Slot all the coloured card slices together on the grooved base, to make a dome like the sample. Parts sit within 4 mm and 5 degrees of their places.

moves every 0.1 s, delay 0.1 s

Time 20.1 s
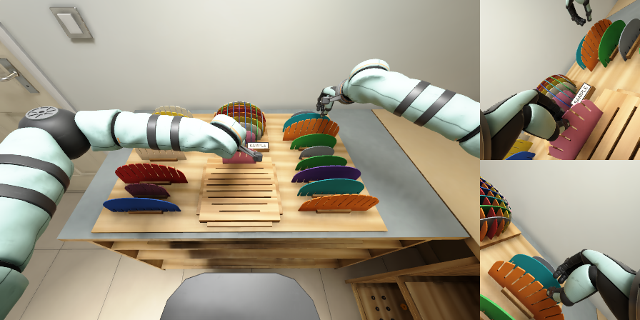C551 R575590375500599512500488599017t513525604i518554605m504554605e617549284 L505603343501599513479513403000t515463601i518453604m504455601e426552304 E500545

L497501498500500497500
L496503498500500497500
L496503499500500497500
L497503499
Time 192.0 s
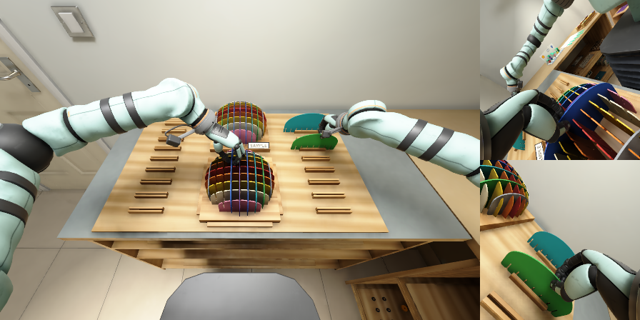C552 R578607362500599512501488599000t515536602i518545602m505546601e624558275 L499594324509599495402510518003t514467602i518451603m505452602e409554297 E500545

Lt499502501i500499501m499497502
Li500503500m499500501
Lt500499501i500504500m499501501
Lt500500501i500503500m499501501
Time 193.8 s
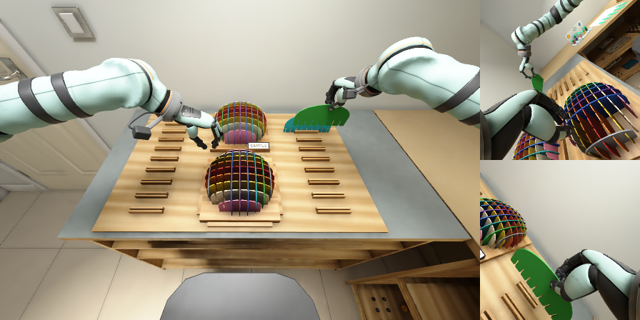C551 R572576359498599512487488598000t515536602i518546602m505544600e625544275 L485580326509600500403509479011t513472604i518449605m504449605e395540287 E500545

R449495477499470501500 L470500502501472500500
R451500478499470501500 L471500502501472500500
R452501479499470501500 L471500501500472500500
R453501479499470502500 L471500501500472500500
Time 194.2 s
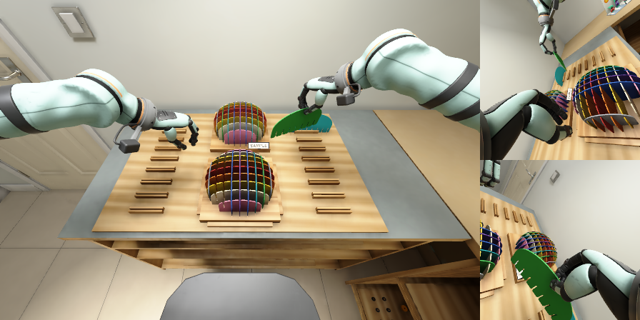C551 R548572349492599508442489581000t515536602i518546602m505544600e622545280 L470581327508599506424510436011t513472604i518449605m504449605e385535275 E500545

R453501479499469502500 L470500502501472500500
R453501479500469502500 L470501502501472500500
R452500479500470502500 L469501501500471500500
R451500479499471501500 L467500502500471500500
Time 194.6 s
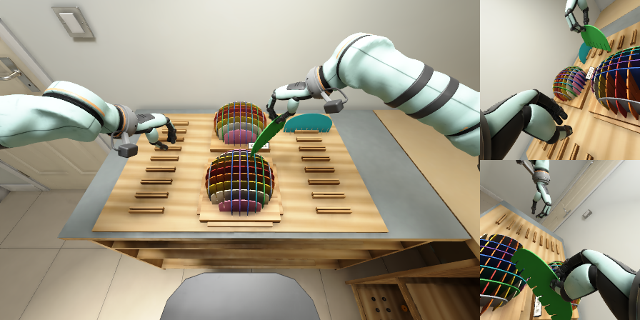C551 R527573340487599503412487546000t515536602i518546602m505544600e613550288 L456582329505599510457511410011t513472604i518449605m504449605e381532266 E500545

R449500478499471501500 L464500503501472501500
R448500477499472501500 L465501502501477501500
R449500477500475501500 L468500502500482500500
R456500480500481501500 L476499501500489500500
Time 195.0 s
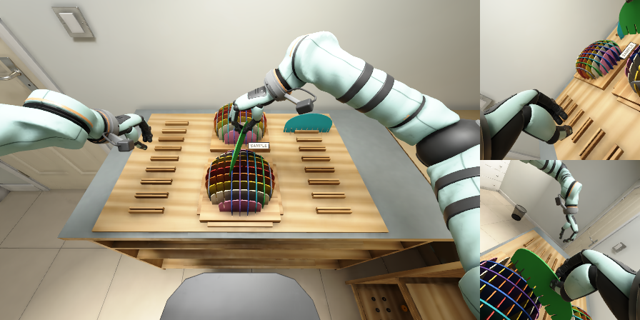C552 R504573330487599496401487505000t515536602i518546602m505544600e597554299 L441583330501599512494512401011t513472604i518449605m504449605e378531260 E500545

R465499483500488501500 L484499500
R476499487500495501500 L493499499
R485499491500499501500
R494499496 L503498499
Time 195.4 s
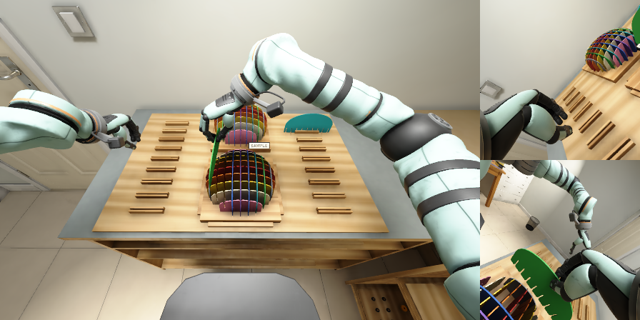C551 R491573325487599494402486489000t515536602i518546602m505544600e583554304 L435583331500599512500512401011t513472604i518449605m504449605e377530256 E500545

hold
hold
hold
R501498498
hold
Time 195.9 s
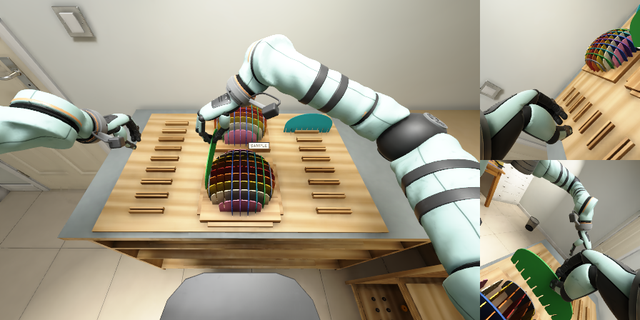C552 R489574324487599494402486489000t515536602i518546602m505544600e581555304 L435583331500599512500512401011t513472604i518449605m504449605e377530256 E500545

L502498499
L503498499
R501499499
hold
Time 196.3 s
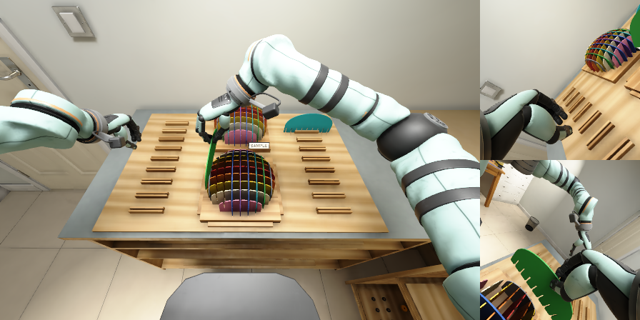C551 R489573324486599494402486489000t515536602i518546602m505544600e582555305 L435583331500599512500512401011t513472604i518449605m504449605e377530256 E500545

hold
hold
R501503499501496494500
R501507500502492488500
R501509501502494491500
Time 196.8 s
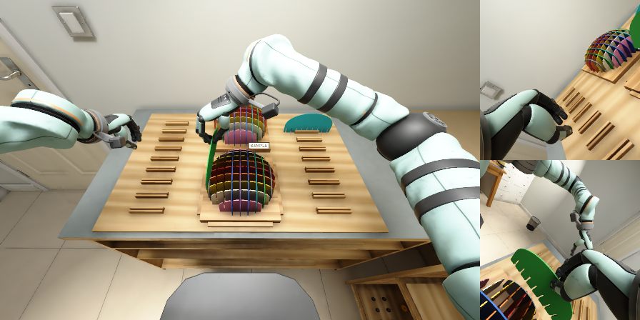C551 R489574324488599494402487489000t515536602i518546602m505544600e580554305 L435583331500599512500512401011t513472604i518449605m504449605e377530256 E500545

R501510500
R502508499
R502503499
hold
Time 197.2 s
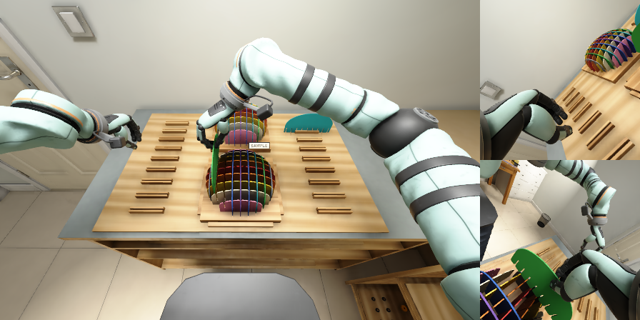C552 R489579324499600495402498482000t515536602i518546602m505544600e578553305 L435583331500599512500512401011t513472604i518449605m504449605e377530256 E500545

hold
hold
hold
hold
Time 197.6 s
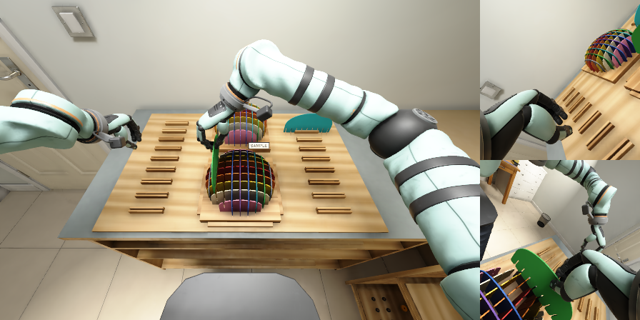C551 R489579324498600495402498482000t515536602i518546602m505544600e577553306 L435583331500599512500512401011t513472604i518449605m504449605e377530256 E500545

R503499498
hold
hold
hold
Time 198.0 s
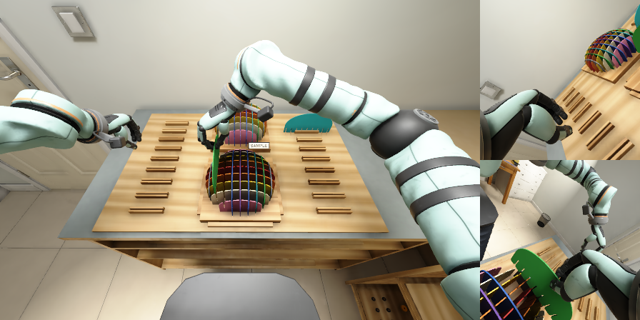C551 R490579324498600495402497482000t515536602i518546602m505544600e578553305 L435583331500599512500512401011t513472604i518449605m504449605e377530257 E500545

R500500499
R500503499499501500500
R500506499
R501508499
R501512499
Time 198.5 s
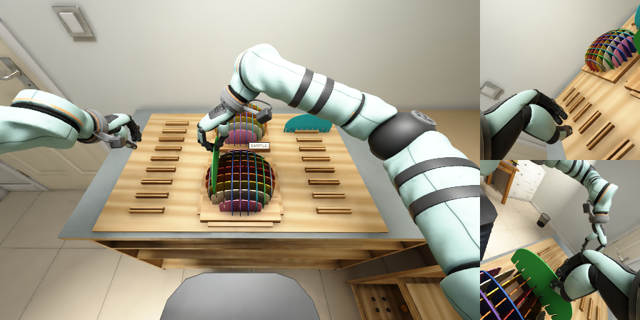C551 R489581324498600494402497482000t515536602i518546602m505544600e578555305 L435583331500599512500512401011t513472604i518449605m504449605e377530257 E500545

R501515499
R502520499
R501523499
R501523498
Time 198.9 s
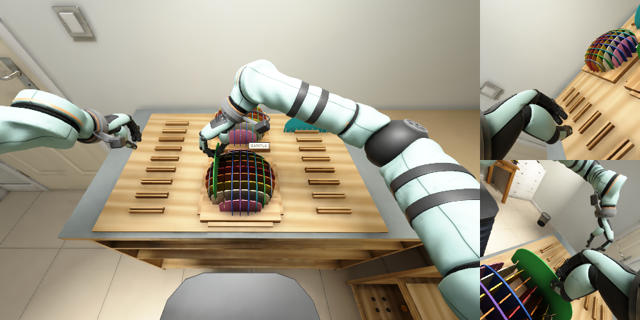C551 R489589324498600494402497483000t515536602i518546602m505544600e578559305 L435583331500599512500512401011t513472604i518449605m504449605e377530257 E500545

R501521498
R501514499
R501507499
hold
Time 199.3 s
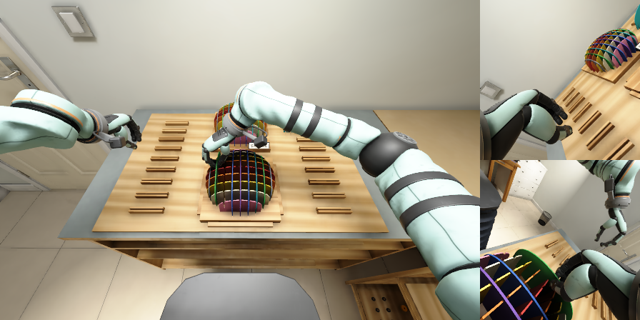C552 R489598324498600494402497482000t515536602i518546602m505544600e578565303 L435583331500599512500512401011t513472604i518449605m504449605e377530256 E500545

hold
hold
Rt498496500i500504500m500506502
Rt498493500i499504500m500507503
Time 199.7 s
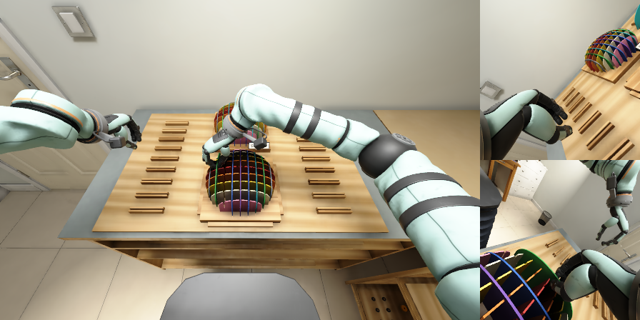C551 R489599324498600494402497482000t515536602i518546602m505544600e578566303 L435583331500599512500512401011t513472604i518449605m504449605e377530257 E500545

Rt498493501i499504500m501507504
Ri499505501m500507503
R501499499t499498502i501502502m499502502
Ri501498501m499499501
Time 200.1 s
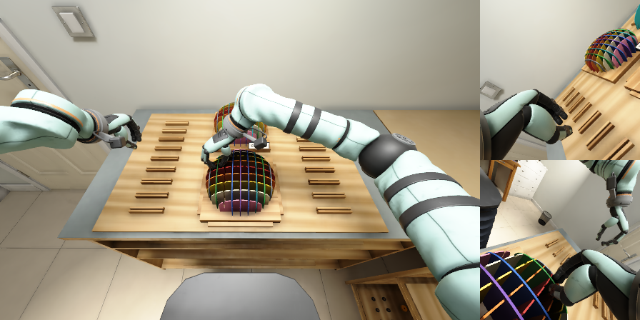C551 R489599324498600494402497482010t513529602i517551602m505552604e578566303 L435583331500599512500512401011t513472604i518449605m504449605e377530256 E500545

hold
Rt500500501i500498501
Rt500499501
Ri500501501
hold
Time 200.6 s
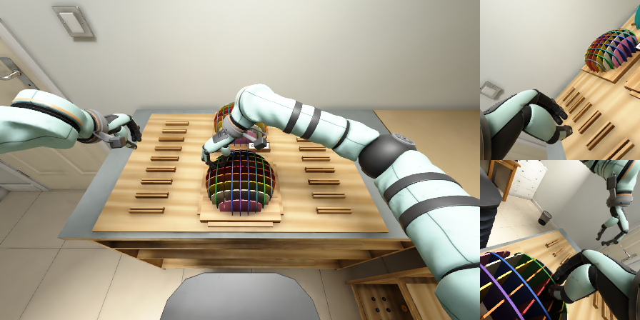C551 R489599324498600494402497483010t513528604i517550604m504552605e578566303 L435583331500599512500512401011t513472604i518449605m504449605e377530256 E500545

hold
R501489499
R502479500m499500500
R507469503501503500500
R513464507501507501500
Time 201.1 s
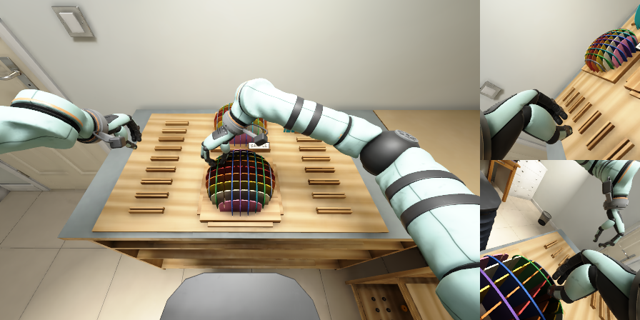C552 R489595324499600494402498483011t512527605i518551605m504552605e578563304 L435583331500599512500512401011t513472604i518449605m504449605e377530256 E500545

R528475518501514501500
R542489528501520501500
R549497533501524501500
R550500533502527500500
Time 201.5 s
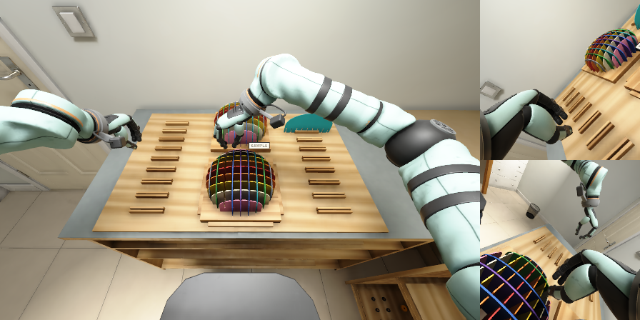C551 R501585333496600496400496503011t513527605i518551605m503552605e589557302 L435583331500599512500512401011t513472604i518449605m504449605e377530257 E500545

R548501532502528500500
R545500531502528500500
R543500530502528500500
R542501529503528500500
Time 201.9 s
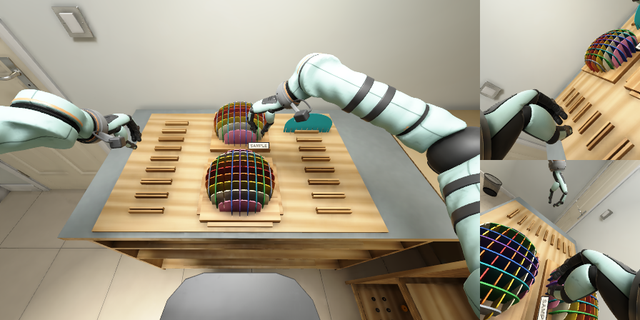C551 R521585347495600500410495543011t512527605i518551605m503552605e603555296 L435583331500599512500512401011t513472604i518449605m504449605e377530256 E500545

R543501529503528500500
R543501529502528501500
R543501530502528501500
R544501531503529500500
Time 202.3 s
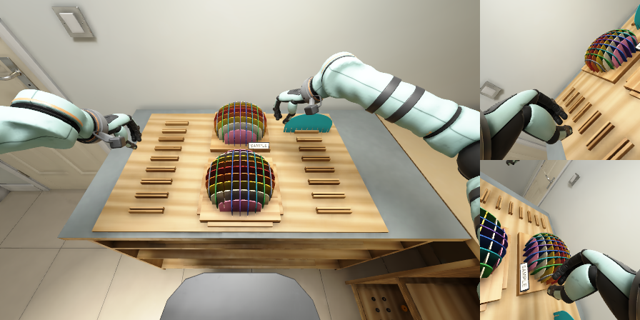C551 R538586359495600505432493573011t513527605i518551605m503552605e610553291 L435583331500599512500512401011t513472604i518449605m504449605e377530257 E500545

R546501532503529500500
R546501532502527500500
R545501532502524500500
R542501530502521499500
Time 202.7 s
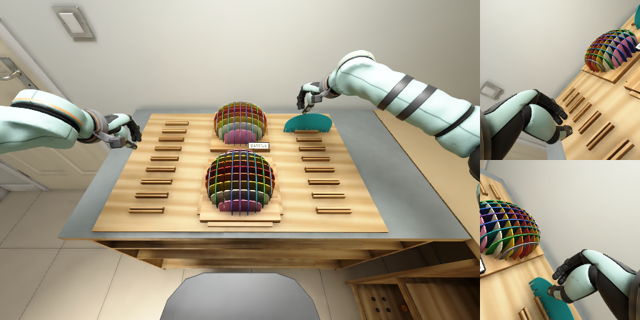C551 R558587374497599510469490595011t513527605i518551605m503552605e612552289 L435583331500599512500512401011t513472604i518449605m504449605e377530257 E500545

R535503525501516499500
R527505519501511500500
R517507511501506500500
R509508505
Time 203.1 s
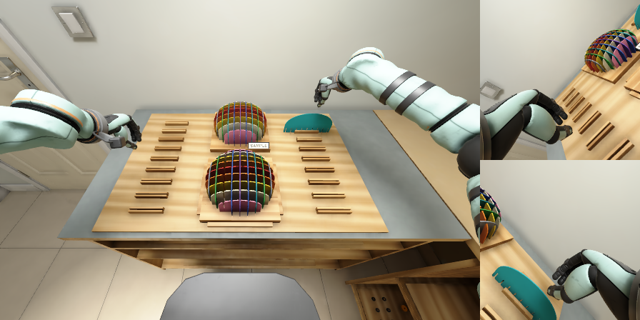C552 R575589386500599511497489599011t513527605i518551605m503552605e609553292 L435583331500599512500512401011t513472604i518449605m504449605e377530256 E500545

R503505501
hold
hold
hold
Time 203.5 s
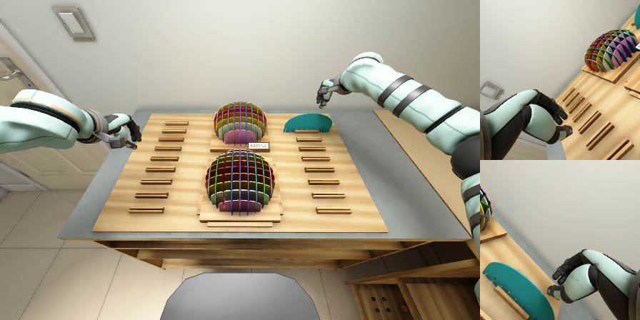C551 R579592389500599512500488599011t513527605i518551605m503552605e608554292 L435583331500599512500512401011t513472604i518449605m504449605e377530256 E500545

hold
hold
hold
R499498499
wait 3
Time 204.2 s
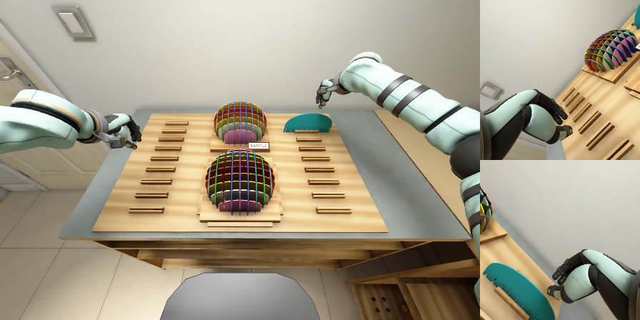C551 R578592389500599512500488599011t513527605i518551605m503552605e608554292 L435583331500599512500512401011t513472604i518449605m504449605e377530256 E500545

R500508499t500498500i500503500m500502500
R500519498
R500524498
R500524498
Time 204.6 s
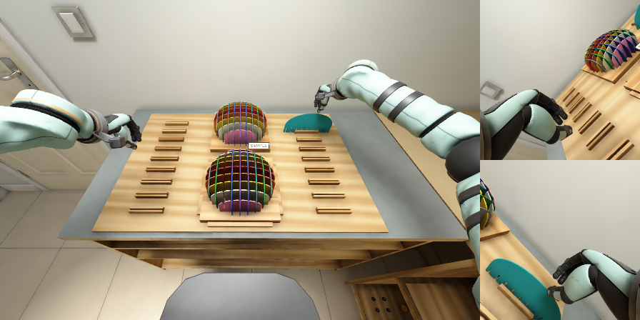C551 R578597389500599512500488599015t512526605i518553605m503553605e608556292 L435583331500599512500512401011t513472604i518449605m504449605e377530256 E500545

R501518498
R500511499
hold
R500500498
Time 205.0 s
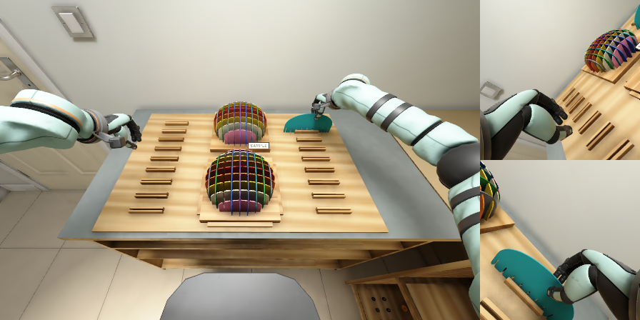C552 R578605389500599512500488599016t512525605i518554605m503553605e607560292 L435583331500599512500512401011t513472604i518449605m504449605e377530256 E500545

hold
hold
Rt501507500i500496500m500496501
Rt503516495i501492498m501492497
Rt503516494i500492497m501492496
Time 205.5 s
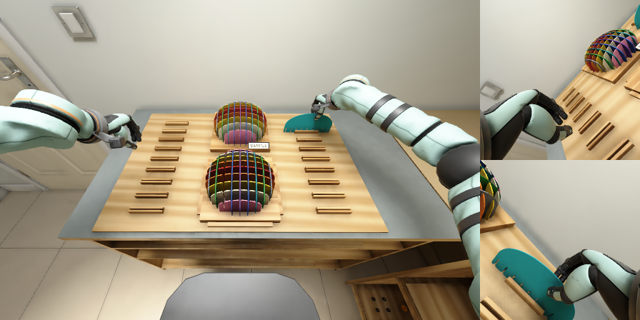C551 R578605389500599512500488599014t513527605i518553605m503553605e607561292 L435583331500599512500512401011t513472604i518449605m504449605e377530256 E500545

Rt503516493i500492497m501492496
Rt502515493i499492497m500492496
Rt502515492
Rt502515492
hold
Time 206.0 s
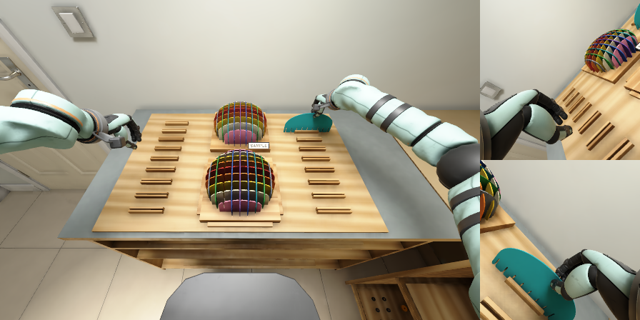C552 R578605389500599512500488599000t514538602i518547603m503547603e607561292 L435583331500599512500512401011t513472604i518449605m504449605e377530256 E500545

Ri500492496
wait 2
R500489499
R500478499
R500467499e501483502
R500457498e501478502
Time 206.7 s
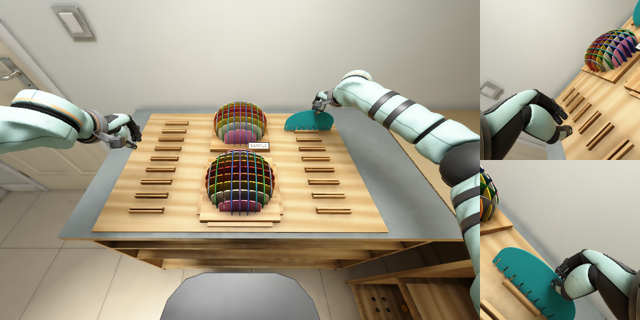C552 R578602389500599512500488599000t515538601i519547603m503547603e608559292 L435583331500599512500512401011t513472604i518449605m504449605e377530256 E500545

R499449497500498500500e500476502
R494444495500494500500
R483450485500488500500
R470461475500481501500
